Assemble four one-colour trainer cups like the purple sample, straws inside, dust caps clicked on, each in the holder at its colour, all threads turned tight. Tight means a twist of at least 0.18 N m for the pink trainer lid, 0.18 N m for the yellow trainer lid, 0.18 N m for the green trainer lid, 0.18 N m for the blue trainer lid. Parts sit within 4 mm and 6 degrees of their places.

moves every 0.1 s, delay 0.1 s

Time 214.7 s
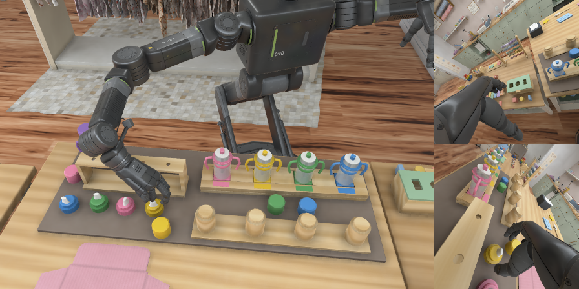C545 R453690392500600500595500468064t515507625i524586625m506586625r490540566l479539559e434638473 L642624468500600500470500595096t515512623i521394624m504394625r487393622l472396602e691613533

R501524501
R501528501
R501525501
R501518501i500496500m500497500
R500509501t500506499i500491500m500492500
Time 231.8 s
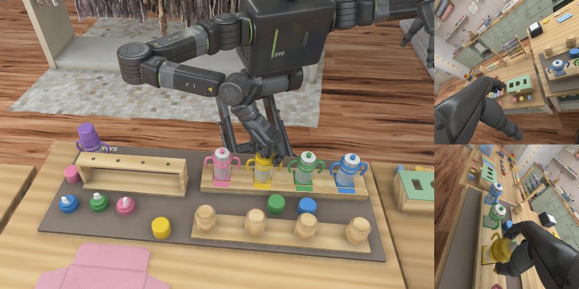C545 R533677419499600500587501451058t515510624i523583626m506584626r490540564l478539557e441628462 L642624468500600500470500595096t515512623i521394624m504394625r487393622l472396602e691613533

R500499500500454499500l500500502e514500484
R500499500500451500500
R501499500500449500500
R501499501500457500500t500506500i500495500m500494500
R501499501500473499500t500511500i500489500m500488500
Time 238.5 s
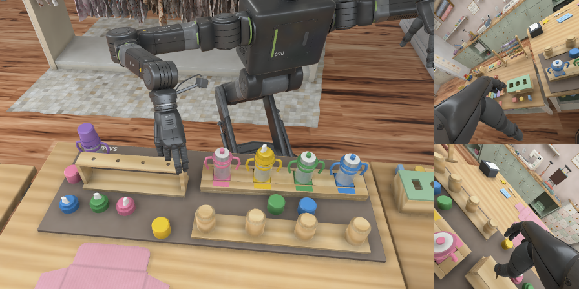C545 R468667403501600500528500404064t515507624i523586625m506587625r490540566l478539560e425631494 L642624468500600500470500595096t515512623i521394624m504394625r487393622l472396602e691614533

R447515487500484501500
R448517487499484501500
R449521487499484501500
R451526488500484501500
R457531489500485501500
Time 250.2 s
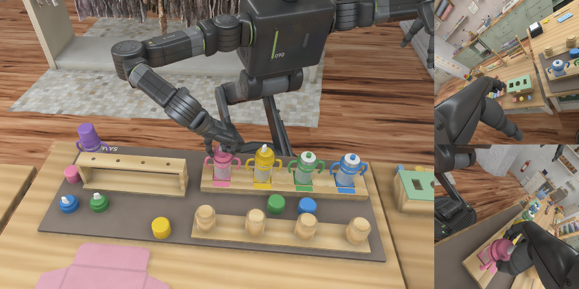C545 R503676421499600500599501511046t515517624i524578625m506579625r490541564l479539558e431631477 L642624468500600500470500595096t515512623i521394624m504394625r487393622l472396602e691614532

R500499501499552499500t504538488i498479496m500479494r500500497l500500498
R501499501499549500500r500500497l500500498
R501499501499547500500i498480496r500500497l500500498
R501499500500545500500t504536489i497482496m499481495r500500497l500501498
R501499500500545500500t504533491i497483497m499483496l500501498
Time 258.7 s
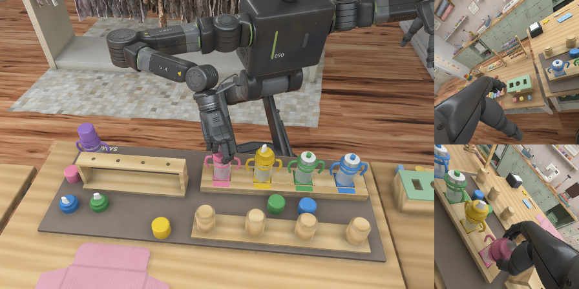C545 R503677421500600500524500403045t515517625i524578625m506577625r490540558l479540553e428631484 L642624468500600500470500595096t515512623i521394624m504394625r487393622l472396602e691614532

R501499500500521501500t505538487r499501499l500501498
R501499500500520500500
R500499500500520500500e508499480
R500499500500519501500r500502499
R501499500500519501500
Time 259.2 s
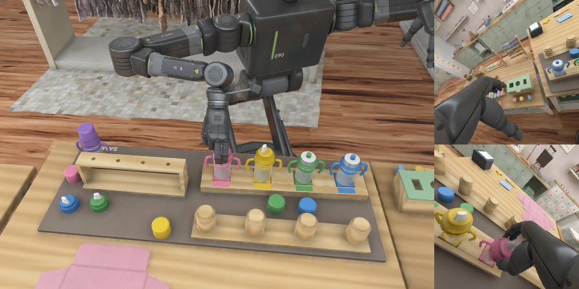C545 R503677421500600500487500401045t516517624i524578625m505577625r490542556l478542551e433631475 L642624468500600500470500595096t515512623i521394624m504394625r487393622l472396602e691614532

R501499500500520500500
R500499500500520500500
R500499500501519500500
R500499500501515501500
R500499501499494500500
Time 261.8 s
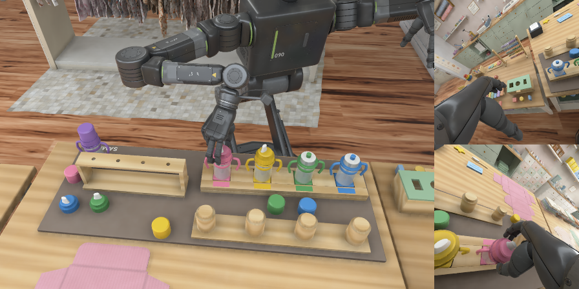C545 R503677421500600500450500413063t513508624i524586625m506586625r490542559l478541553e439633465 L642624468500600500470500595096t515512623i521394624m504394625r487393622l472396602e691614532

R500495501t501501500r500500503
R500487501t501501500r500500502l500500502
R497473499500496500500t501499500i500502500m500502500r500500502
R491459497500491500500i500502500
R477458494500488500500r500500502l501500502
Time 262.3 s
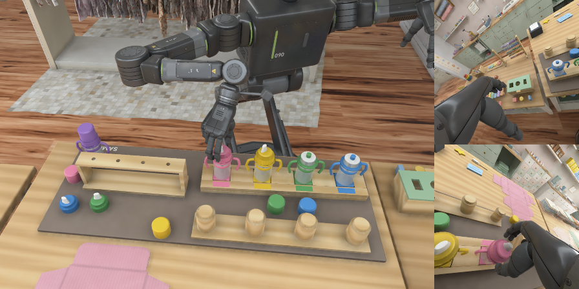C545 R502672421500600500452500412061t515508624i524585625m506585625r490541565l478539558e439632465 L642624468500600500470500595096t515512623i521394624m504394625r487393622l472396602e691614532

R461469490500486500500
R449485487500485500500
R444498486500485500500
R443507486500486500500
R443511485500486500500e488503545
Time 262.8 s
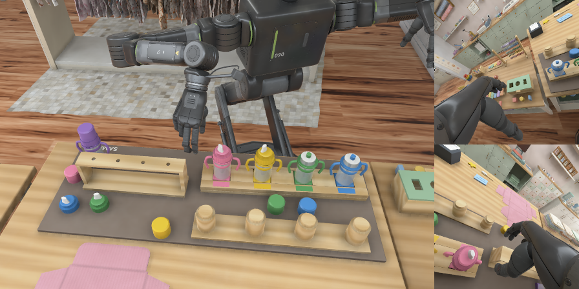C545 R483660416500600501474501403064t515508624i524587625m506587625r490541566l479539559e428629486 L642624468500600500470500595096t515512623i521394624m504394625r487393622l472396602e691614532

R443512484499485500500e492505538
R444512484499485500500
R443513485499485500500
R444513485500485500500
R445512485499485501500
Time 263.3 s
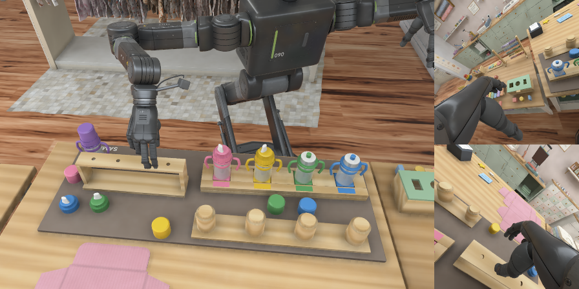C545 R451667407501600501502501400064t515508624i524587625m506587625r490541566l479539560e424630504 L642624468500600500470500595096t515512623i521394624m504394625r487393622l472396602e691614532

R444512485499485501500
R445512485499485501500
R446514485500485501500
R450522486500485501500
R458533488500486501500
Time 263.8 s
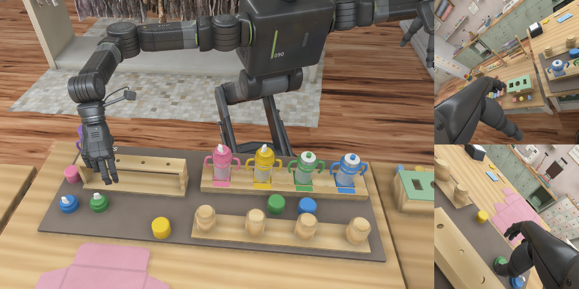C545 R425673400501600501526500403064t515508624i524587625m506587625r490541566l479539560e425630499 L642624468500600500470500595096t515512623i521394624m504394625r487393622l472396602e691614532

R470537492499488501500
R484533496499491501500
R494522499499494501500
R500510500
R501503501
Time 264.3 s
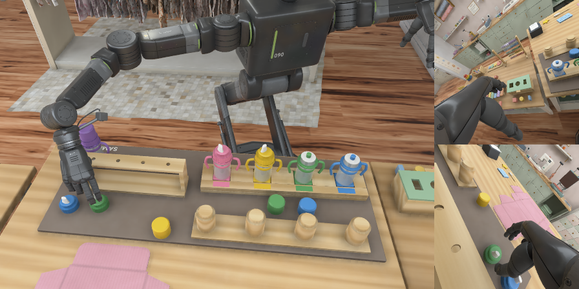C545 R411689396501600500544500410064t515508624i524587625m506587625r490541566l479539560e428631487 L642624468500600500470500595096t515512623i521394624m504394625r487393622l472396602e691614533

hold
hold
hold
R501506500
R501514500
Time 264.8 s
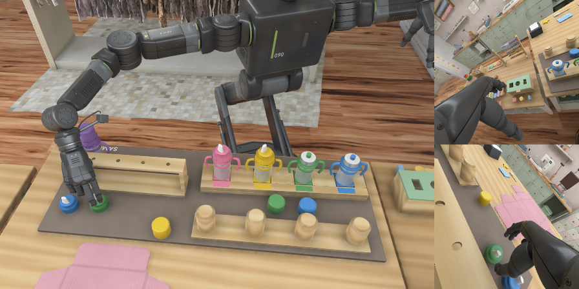C545 R412691396500600500544500410064t515508624i524587625m506587625r490541566l479539560e428632486 L642624468500600500470500595096t515512623i521394624m504394625r487393622l472396602e691614533

R501524500
R501529500
R501526500
R500517500t500503500i500497500m500497500
R501508500500499500500t500509500i500491500m500492500
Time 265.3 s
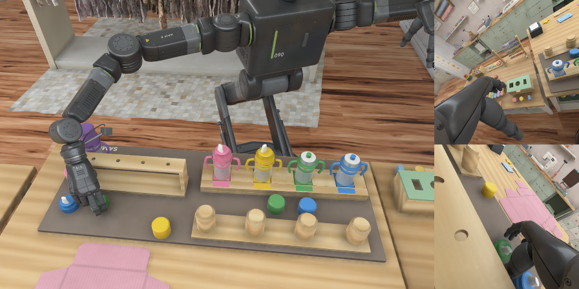C545 R411704396500600500544500410063t515508624i524586625m506586625r490541566l479539560e429633483 L642624468500600500470500595096t515512623i521394624m504394625r487393622l472396602e691614533

R501503500t500513500i500488500m500488500
R501500501t500501500i500499500m500499500
R501499501t500510499i500496500m500496499r500500498l500500499
Rt502525495i499489499m500489497r500500497l500500497
Rt503538489i498481496m500481494r500500497
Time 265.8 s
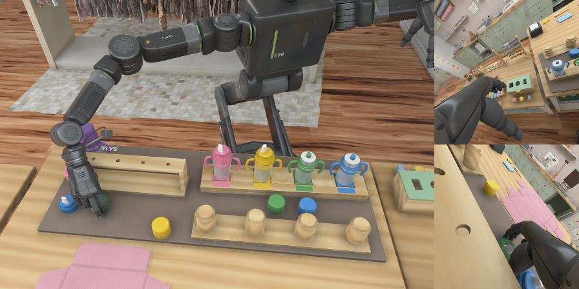C545 R411705396500600500545500411048t515516624i524579626m506580625r490541565l479539559e429633482 L642624468500600500470500595096t515512623i521394624m504394625r487393622l472396602e691614533

Rt503536489r500500497l501500497
R501496500t503538488i498479495m500479494r500500497
R501490500r500500497l501501498
R503480500500497501500i498480496r500500497l500500498
R507469501501492501500t504536489i498482497m499481495l500500498
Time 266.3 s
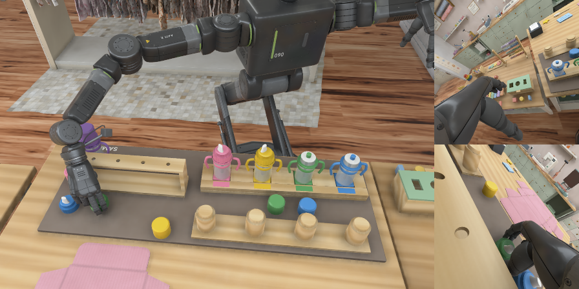C545 R412701396500600500546500411045t514517624i525577625m506578625r490540560l479540554e429633483 L642624468500600500470500595096t515512623i521394624m504394625r487393622l472396602e691614533

R515461502501487501500t504534490i497483497m499483495r500501497l500500498
R526457504501484502500t504531491i497484497m500484496l500501498
R536458506500483502500t503529492i498485497m500485496r500501498
R544462507500482502500t503528493r499501498l500501499
R548468507501482502500t502528493m500486496l500501499
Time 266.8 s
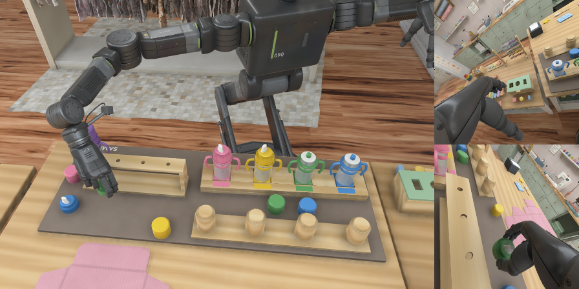C545 R423683398497600500566502424046t515517624i524578625m505578625r490541557l479541552e428631487 L642624468500600500470500595096t515512623i521394624m504394625r487393622l472396602e691614533

R552471507501481502500i498486497r500501499
R554475507500482501500t502527493r500501499
R555479508500482501500
R556481508500482501500t502529492i498485497m501485496
R556483508500482502500t502531492i498484497m501484496
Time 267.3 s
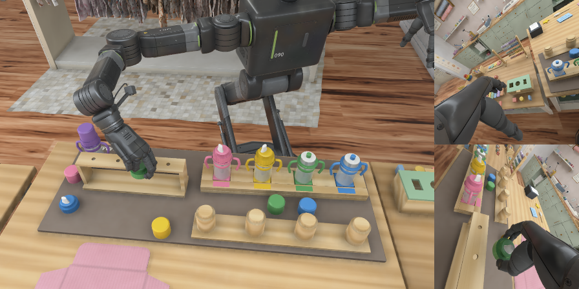C545 R452670402493600499587506452046t515517624i524578625m506578625r490543556l478542551e427630487 L642624468500600500470500595096t515512623i521394624m504394625r487393622l472396602e691614532

R558485509500481502500t502532491i498483497
R558487509500482501500
R557488509500482501500
R557489509499482501500e510495478 Le499500500
R557490509499482501500e511493476 Le499500500
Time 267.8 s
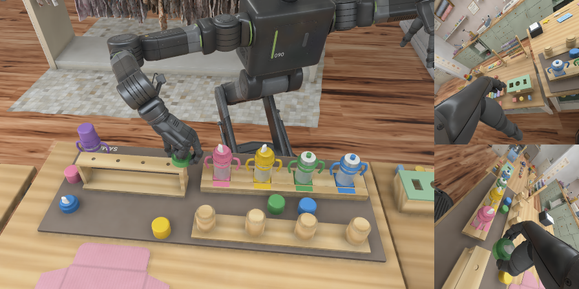C545 R478664406491599496597508479046t515517624i524578625m506578625r490543556l478542551e430630480 L642624468500600500470500595096t515512623i521394624m504394625r487393622l472396602e691614532

R557490509499482501500e514493472
R558492509499482501500e517492469
R557492509499482501500e520491469
R557492509499482501500t502531492i499484497e523492468
R557493510498482501500e526493467
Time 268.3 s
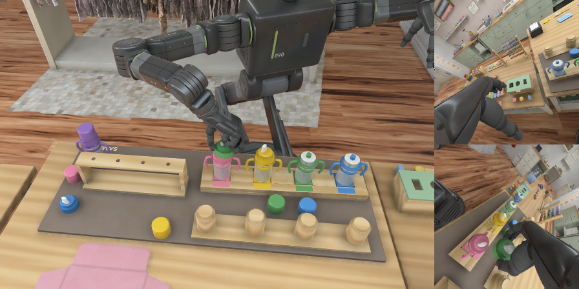C545 R510660410490599490598511514046t515517624i524578625m506578625r490543556l478542551e440625463 L642624468500600500470500595096t515512623i521394624m504394625r487393622l472396602e691614532

R557494510498482501500
R557495509498482501500
R557496509499482500500t503530492m499484496
R557498510499482500500e540491469
R556501510498482500500
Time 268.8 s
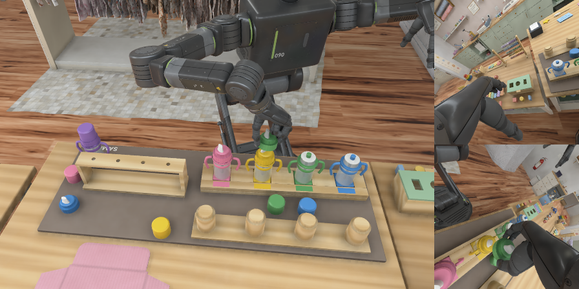C545 R536658414492599485590513541046t515517624i525577625m506578625r490543556l478542551e454623449 L642624468500600500470500595096t515512623i521394624m504394625r487393622l472396602e691614532

R556503509497482500500
R553511509498482500500
R547520508498483500500
R535526507498486500500e532510486
R517526504499491499500t504529492i497485497m500485496e516510493
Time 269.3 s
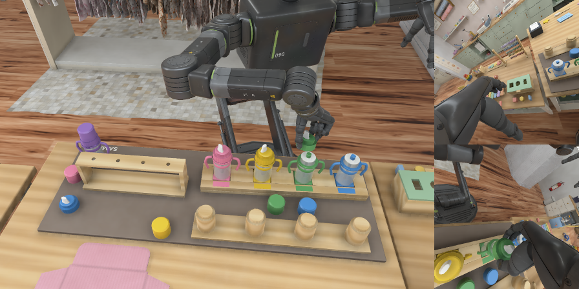C545 R564666419497598480572516568046t515517624i525577625m506578625r490543556l478542551e479623435 L643625468500600500470500595096t515512623i521394624m504394625r487393622l472396602e691614532

R504519502499495499500e504507498
R499511501
R498504501t502530492i498484497
hold
R499499500
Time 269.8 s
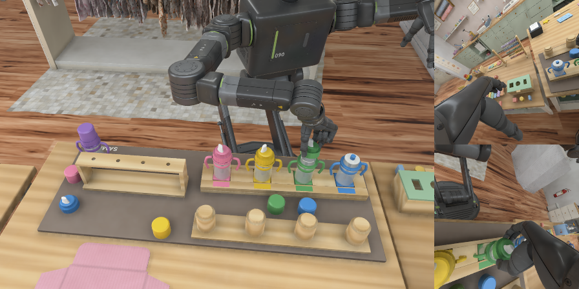C545 R565672419498598479569516571046t516517624i523578625m505578625r490543556l478542551e480626435 L642625468500600500470500595096t515512623i521394624m504394625r487393622l472396602e691614532

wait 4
R499499501
R498499501
Rt501531492m501484496
hold
R499499501
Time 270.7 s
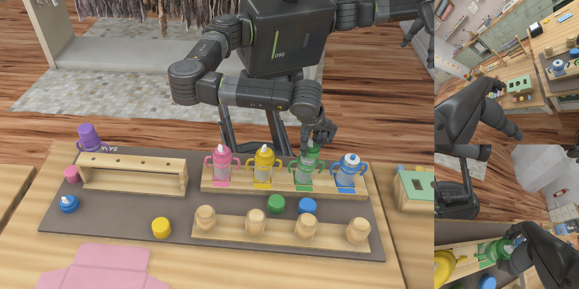C545 R565672419498598479569516571046t516517624i523578625m506578625r490543556l478542551e480626435 L642625468500600500470500595096t515512623i521394624m504394625r487393622l472396602e691614532

hold
R499500501
R499502500
R500503500
R500504500499500500500
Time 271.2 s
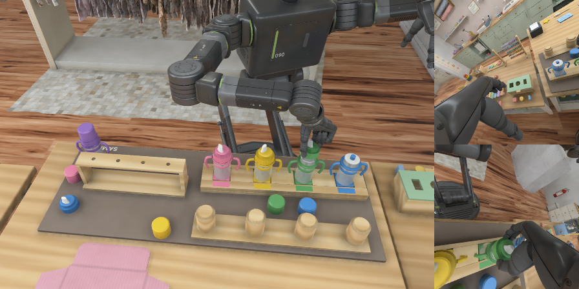C545 R565672419498598479569516571046t515517624i524578625m506578625r490543556l478542551e480626435 L642625468500600500470500595096t515512623i521394624m504394625r487393622l472396602e691614532

R500504500
R499503499499500500500
R498501497
R498501497500500500500
R499501498502500500500
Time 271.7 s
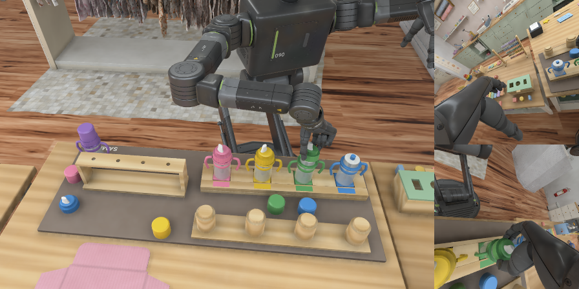C545 R565674418498597478569517570046t515517624i524578625m506578625r490543556l478542551e480627435 L642625468500600500470500595096t515512623i521394624m504394625r487393622l472396602e691614532

R500502499506500499500
R500501499510500499500
R499501498512500499500
R499501498513500499500
R499502499510500500500
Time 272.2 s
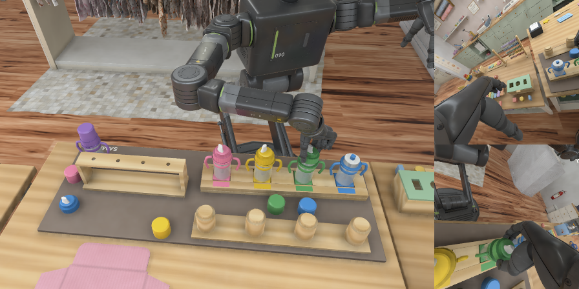C545 R565675417499599490569508572046t515517624i524578625m506578625r490543556l478542551e482629434 L642625468500600500470500595096t515512623i521394624m504394625r487393622l472396602e691614532

R499501500506500500500
R499501501
hold
hold
hold
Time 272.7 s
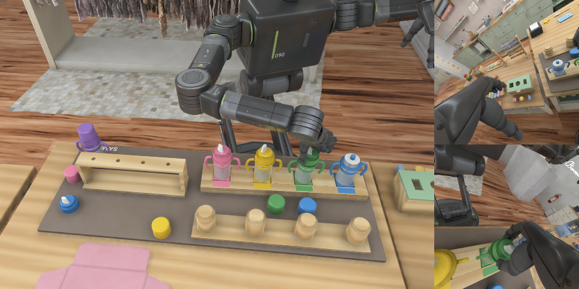C545 R565676417500600500569500572046t515517624i524578625m506578625r490543556l478542551e484632433 L642625468500600500470500595096t515512623i521394624m504394625r487393622l472396602e691614532

R499501500500522500500e481496506
R499501500500543500500
R497500501500554500500
R497500501499554499500e465481516
R498500501499549499500
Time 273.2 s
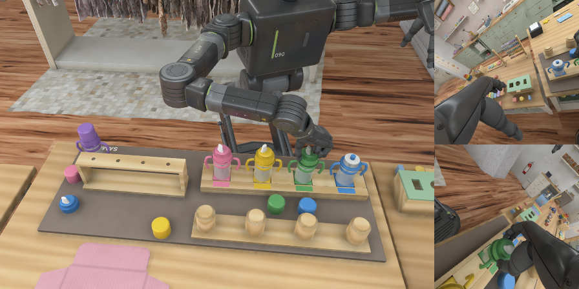C545 R565676417499600500597501524046t514517624i524578625m507578625r490543556l478542551e473629437 L642625468500600500470500595096t515512623i521394624m504394625r487393622l472396602e691614532

R499500501500545499500t503530492m499484496
R499500501500543499500e491482507
R499499501500541500500e499480503
R499499501500540500500
R500500501500541500500e513488495
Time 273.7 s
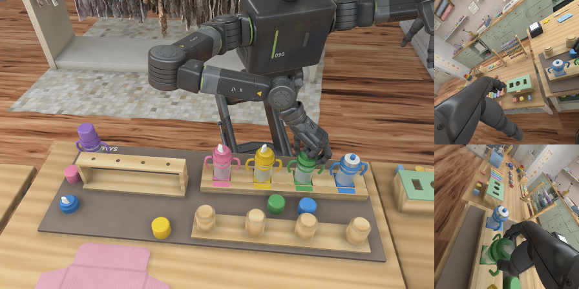C545 R565676417500600500587501450046t514517624i524578625m505578625r490543556l478542551e466619442 L642625468500600500470500595096t515512623i521394624m504394625r487393622l472396602e691614532

R500500501500546500500
R500499501500550500500
R500499501500554500500e543489485
R500499501500556500500
R500499500500556501500e555493487
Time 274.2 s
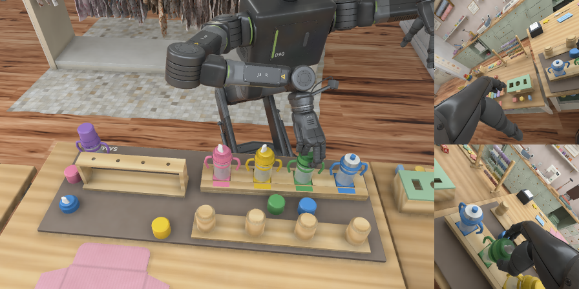C545 R565676417500600500520500402046t514517624i524578625m505578625r490543556l478542551e479614437 L642624468500600500470500595096t515512623i521394624m504394625r487393622l472396602e691614532

R500499501500551501500t503520496i499490499m500490498
R500499501500533501500t501505500i500498500m500498500
R499499501500511500500t500499500i500501500m500501500
R498499501501482500500t500499500i500501500m500501500e485497503
R498499501501460500500t500499500i500502500m500502500
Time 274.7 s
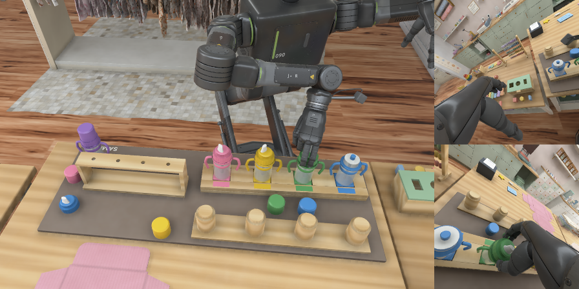C545 R565676417500600500472500404050t515515624i524579625m505580626r490543556l478542551e494613433 L643625468500600500470500595096t515512623i521394624m504394625r487393622l472396602e691614532

R498499501500450500500t500498500i500502500m500502500
R498499501500449500500t499494500i500506500m500505500r500499502l500499501e452507512
R499499501500448500500t500495500m501503500r500497503l501497503
R499499501500449499500t500498500i500502500m501501500r500498506l501498505e460507515
R499499501500451499500i500498500r500499504
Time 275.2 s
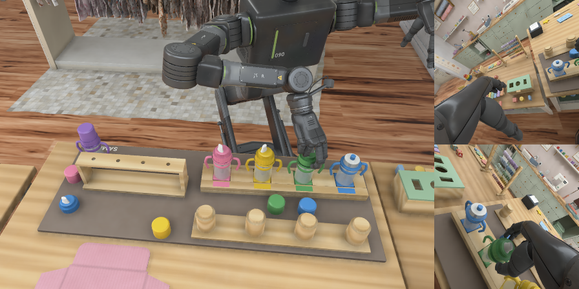C545 R565676417499600500549501413060t515509625i524585625m506584626r490540558l479539553e476615438 L642625468500600500470500595096t515512623i521394624m504394625r487393622l472396602e691614532

R499498500500455499500l500500502e477499511
R500498500500457499500r500500502l500500502
R500498500501459499500t500501500r500500502
R500499500501460499500r500500502
R500499499500458499500r500500502l500500502e505529493
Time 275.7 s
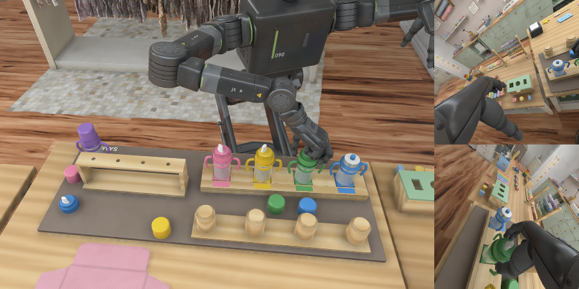C545 R565676417499600500596501471058t515510624i524583625m506583626r490540563l478539557e467617442 L642624468500600500470500595096t515512623i521394624m504394625r487393622l472396602e691614532

R500499500500456499500r500500502
R499499501500453499500r500500502
R500498501500452499500t500502500i500498500m500497500l501500501
R500499501500464499500t500508500i500492500m500492500
R500499501500482500500t500503500i500499500m500498499
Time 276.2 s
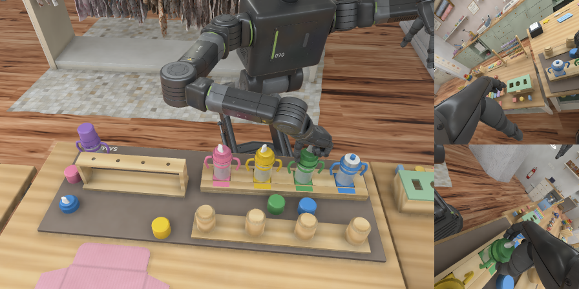C545 R565676417500600500586500550052t515513625i524580626m506580626r490540566l479539559e477629436 L642625468500600500470500595096t515512623i521394624m504394625r487393622l472396602e691614532

R499500501500511501500t501514498i499493499m500493498r500500498l500500499
R499500501500535501500t502528494i499488498m500488496r500500497l500500497
R498499501499545500500t503538489i498482497m500481495r500500497e470485514
R498499501499546499500t503536490i498482497r500500497l501501497
R499499500500544499500t503537488i498480496m499479494r500500497
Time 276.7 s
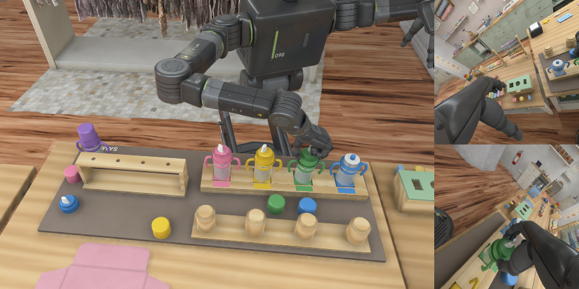C545 R565677417499600500600501502046t515517624i524578625m507579625r490540562l479539556e468625440 L642624468500600500470500595096t515512623i521394624m504394625r487393622l472396602e691614532

R500499500500542499500t504537488r500500497l501501498
R500499501500542500500r500500497l500500498
R500499501500542500500t503535489i498481496l500500498
R500499501500542500500t503532490i498483496m500481495r500501497l500500498
R500499501500545500500t503530492i498484497m500483496l500501498
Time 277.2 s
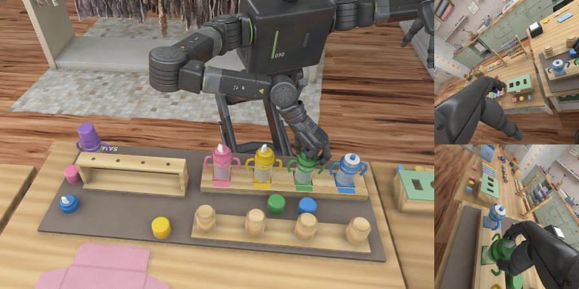C545 R565677417500600501580501440045t515517624i524577625m506579625r490540559l479540553e466620441 L642625468500600500470500595096t515512623i521394624m504394625r487393622l472396602e691614532

R500499501500549500500t503529492i498485497m500484496
R500499500500551500500t503528493i498486498r499501499
R500499501500551500500m500485496l500501499e545494485
R500499501500552501500r500501499
R499499501500551501500t502525494i499487498m500486497e549497489
